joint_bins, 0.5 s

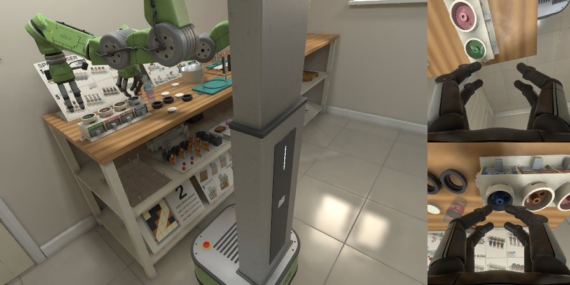R joints -34 9 40 58 133 109 88, 569 73 967, 36 0 -93, 1 100 0, 20, tips 18 -18 147, 18 18 147, -18 18 147, -18 -18 147. L joints 18 -10 83 35 52 -138 19, 504 338 1020, 0 0 -100, -97 25 0, 61, tips 18 38 146, 18 -38 146, -18 -38 146, -18 38 146. Torso joints 808. Base. Camera -460 614 1333, 59 -61 -53, -75 -65 -9

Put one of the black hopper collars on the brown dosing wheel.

144 104 154 145 120 158 94 74 128 119 128 128 136 128 128 137 128 128 119 128 100 114 140 128 124 133 153 124 128 128 128 128 128 128 128 128 128 128 128 128 128 128 128 128
